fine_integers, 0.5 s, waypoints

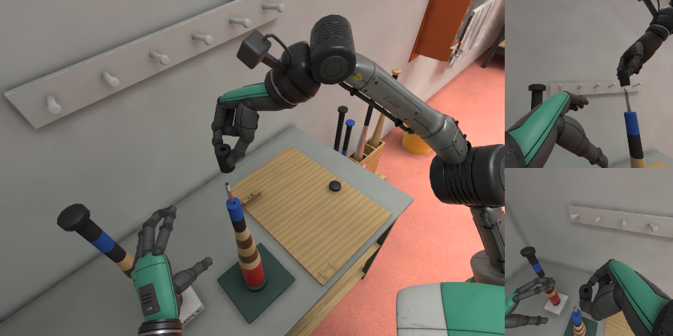R 560 40 529, -2 54 -84, 100 1 -1, 11, tips 15 28 124, 15 63 125, 6 45 63, -10 43 56, -22 42 51. L 541 161 412, 55 -71 -44, -66 -5 -75, 96, tips 15 12 123, 21 -106 124, 4 -106 125, -13 -107 122, -28 -104 102. Base. Camera 265 175 839, 57 -35 -75, -63 -77 -11
55955,4002,52878,-18843,-18924,-5438,1113,1468,2784,12418,1525,6270,12545,625,4523,6282,-1048,4338,5567,-2206,4204,5095,54136,16147,41228,-15326,21428,-16467,9600,1503,1200,12308,2112,-10569,12422,396,-10623,12529,-1256,-10690,12155,-2816,-10439,10221,0,0,0

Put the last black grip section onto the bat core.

54891,5015,52802,-18827,-18925,-5443,0,1768,4584,11918,1810,4564,11926,622,4538,6295,-1019,4282,5575,-2131,4119,5080,54130,16144,41231,-15325,21426,-16470,9600,1501,1195,12310,2112,-10563,12425,396,-10616,12531,-1257,-10692,12153,-2816,-10436,10223,3,-1,2
